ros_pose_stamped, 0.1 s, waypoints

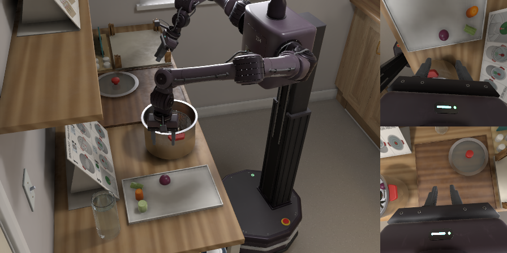R 436 -350 245, 53 -9 -84, -17 -99 0, 31. L 585 157 186, -1 -4 -100, 92 -39 1, 61. Base. Camera 944 1296 1263, -29 -71 -64, -93 37 1
right_pose: {position: {x: 0.4355, y: -0.3498, z: 0.2450}, orientation: {x: 0.957, y: -0.083, z: 0.278, w: 0.023}}
right_gripper: {position: 0.0307}
left_pose: {position: {x: 0.5855, y: 0.1565, z: 0.1860}, orientation: {x: 0.833, y: 0.553, z: -0.014, w: 0.015}}
left_gripper: {position: 0.0614}
base: {forward: 0.0000, left: 0.0000, turn_left: 0.000}

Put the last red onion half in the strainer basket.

right_pose: {position: {x: 0.4363, y: -0.3502, z: 0.2445}, orientation: {x: 0.957, y: -0.083, z: 0.278, w: 0.023}}
left_pose: {position: {x: 0.5994, y: 0.1913, z: 0.1582}, orientation: {x: 0.835, y: 0.549, z: -0.012, w: 0.013}}
base: {forward: 0.0001, left: 0.0002, turn_left: 0.001}
